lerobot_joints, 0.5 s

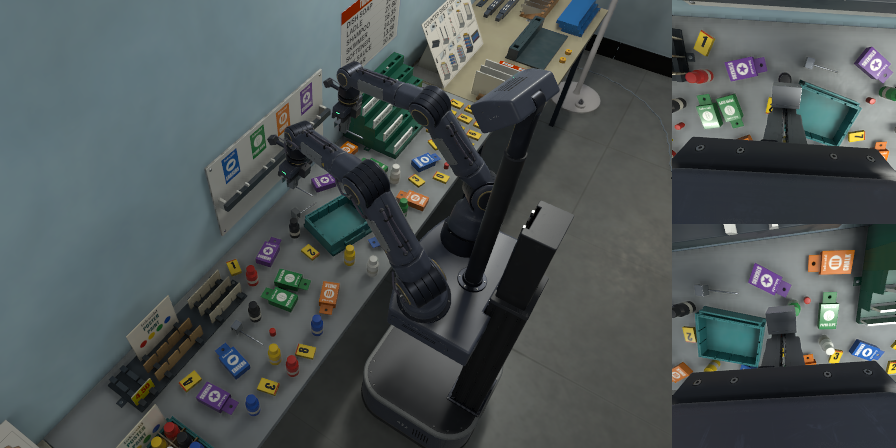R joints -35 46 -56 66 18 76 -11, 580 -212 275, 8 1 -100, -2 -100 -1, 4. L joints -26 37 -10 72 -17 68 20, 569 97 276, 17 -1 -99, -4 -100 0, 4. Torso joints 512. Base. Camera -203 1014 1533, 35 -53 -77, -83 -56 0
{"right_j1.pos": -35.0, "right_j2.pos": 46.0, "right_j3.pos": -55.6, "right_j4.pos": 66.1, "right_j5.pos": 18.2, "right_j6.pos": 75.9, "right_j7.pos": -11.0, "right_grip.pos": 3, "left_j1.pos": -25.9, "left_j2.pos": 37.3, "left_j3.pos": -10.0, "left_j4.pos": 72.5, "left_j5.pos": -17.0, "left_j6.pos": 67.7, "left_j7.pos": 20.3, "left_grip.pos": 3, "t1.pos": 511.6, "forward.pos": 0.0, "left.pos": 0.0, "turn_left.pos": 0.0}

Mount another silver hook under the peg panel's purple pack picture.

{"right_j1.pos": -20.7, "right_j2.pos": 59.1, "right_j3.pos": -49.9, "right_j4.pos": 30.9, "right_j5.pos": 22.1, "right_j6.pos": 93.5, "right_j7.pos": -5.6, "right_grip.pos": 0, "left_j1.pos": -23.3, "left_j2.pos": 56.5, "left_j3.pos": -9.0, "left_j4.pos": 35.9, "left_j5.pos": -14.6, "left_j6.pos": 84.7, "left_j7.pos": 17.6, "left_grip.pos": 0, "t1.pos": 511.7, "forward.pos": -0.1, "left.pos": 0.0, "turn_left.pos": 0.0}
